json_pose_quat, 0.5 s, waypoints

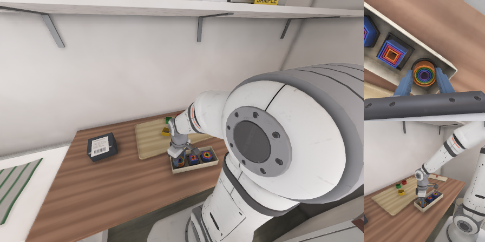R 341 10 33, 0 0 -100, -54 84 0, 45. Base. Camera 5 121 560, 74 -27 -62, -34 -94 0
{"arm": {"position": [0.341, 0.010, 0.033], "rotation": [0.001, 0.281, -0.960, 0.001], "gripper": 0.045}, "base": [0.000, 0.000, 0.000]}

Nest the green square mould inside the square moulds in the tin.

{"arm": {"position": [0.340, 0.010, 0.034], "rotation": [-0.002, 0.281, -0.960, 0.002], "gripper": 0.060}}
